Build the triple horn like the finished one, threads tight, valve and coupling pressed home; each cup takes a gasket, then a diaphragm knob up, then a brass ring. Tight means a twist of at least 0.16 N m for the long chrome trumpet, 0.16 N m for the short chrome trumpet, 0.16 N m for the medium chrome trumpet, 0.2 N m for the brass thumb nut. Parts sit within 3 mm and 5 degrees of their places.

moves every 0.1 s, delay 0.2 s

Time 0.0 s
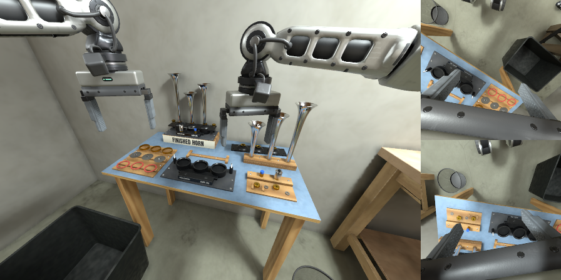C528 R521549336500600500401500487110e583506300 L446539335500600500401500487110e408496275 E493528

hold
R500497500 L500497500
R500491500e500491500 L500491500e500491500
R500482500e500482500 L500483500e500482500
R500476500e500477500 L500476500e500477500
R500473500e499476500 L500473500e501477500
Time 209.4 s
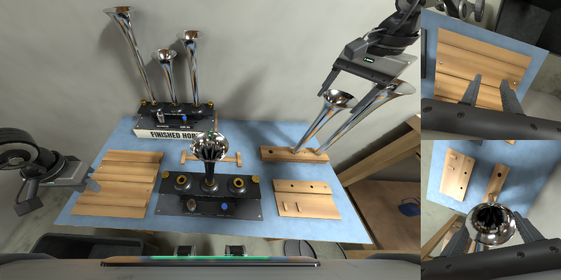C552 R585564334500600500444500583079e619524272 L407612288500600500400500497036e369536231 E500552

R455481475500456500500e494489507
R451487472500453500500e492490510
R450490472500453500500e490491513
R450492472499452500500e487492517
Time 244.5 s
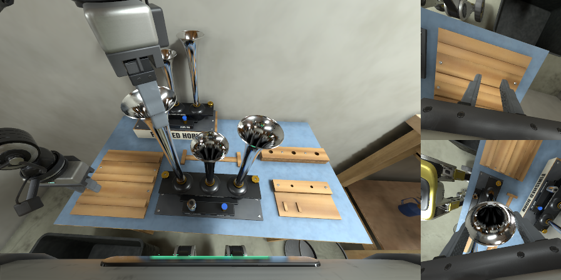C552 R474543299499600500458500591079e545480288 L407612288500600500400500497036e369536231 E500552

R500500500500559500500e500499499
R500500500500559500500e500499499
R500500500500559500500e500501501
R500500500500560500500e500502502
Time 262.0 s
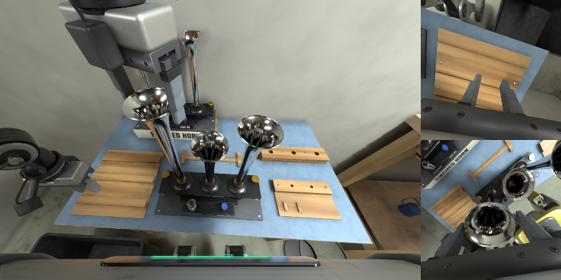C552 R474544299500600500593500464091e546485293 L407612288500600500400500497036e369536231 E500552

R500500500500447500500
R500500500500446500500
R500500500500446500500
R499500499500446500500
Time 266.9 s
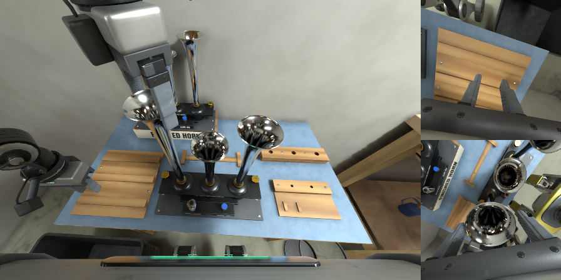C552 R474542299501600500568499427096e545482290 L407612288500600500400500497036e369536231 E500552

R538478494
R552495491
R559507490500500500500
R561511490
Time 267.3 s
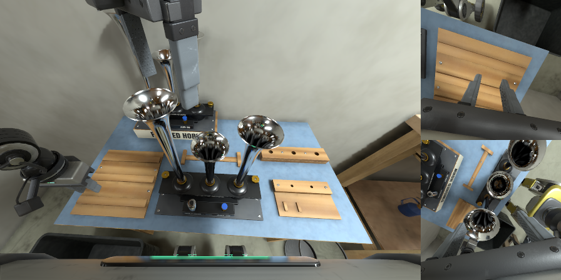C552 R486532297500600500568500427096e554479287 L407612288500600500400500497036e369536231 E500552

R561513489
R561514489
R560516490
R560518490e556524475
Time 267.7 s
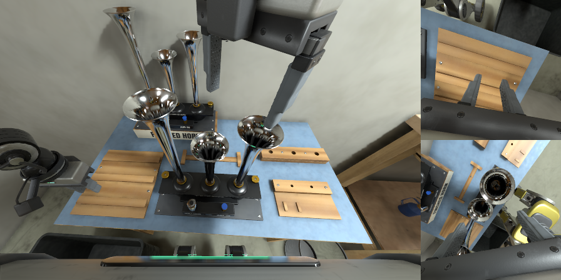C552 R511537293500600500568501427096e580481284 L407612288500600500400500497036e369536231 E500552

R560519489e554529470
R559520489e552536467
R559521490e548543464
R558522490
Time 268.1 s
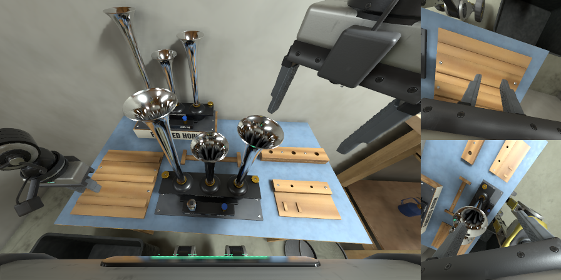C552 R537544289500600500568501427096e604492273 L407612288500600500400500497036e369536231 E500552

R558522489
R558523489
R558523490
R556523490
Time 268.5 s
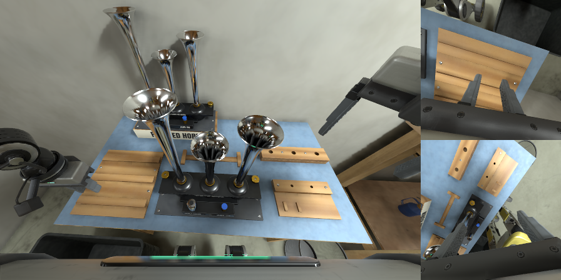C552 R561553285499600500568501427096e623512257 L407612288500600500400500497036e369536231 E500552

R549520491
R538515493
R524509496
R511504499
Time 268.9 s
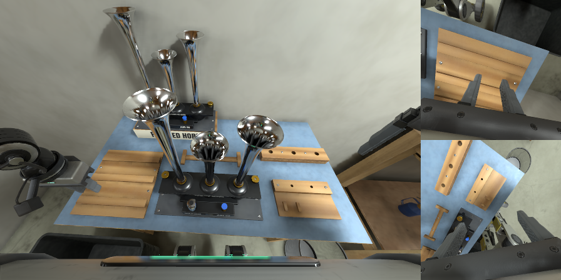C552 R582562281499600500568501426096e629536236 L407612289500600500400500497036e369536231 E500552

hold
hold
hold
hold
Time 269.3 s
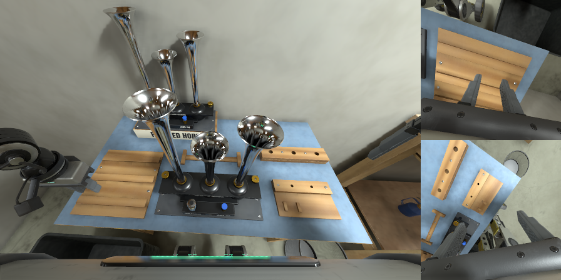C552 R587564280500600500568500427096e628541230 L407612288500600500400500497036e369536231 E500552

hold
hold
hold
hold
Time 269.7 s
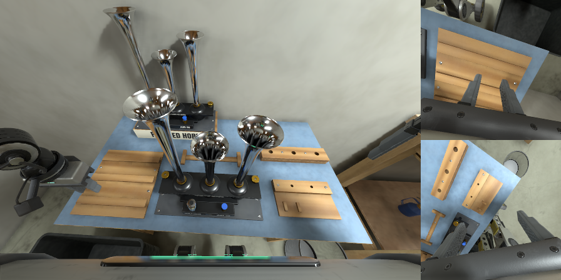C552 R587564280500600500568500427096e628541230 L407612288500600500400500497036e369536231 E500552

hold
hold
hold
hold
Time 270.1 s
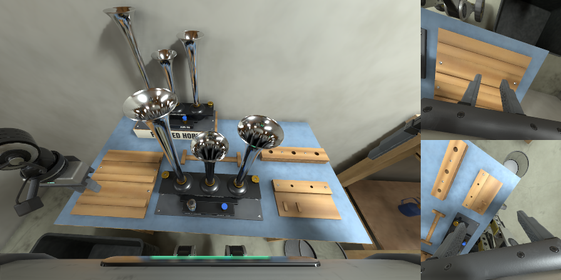C552 R587564280500600500568500427096e628541230 L407612288500600500400500497036e369536231 E500552

done
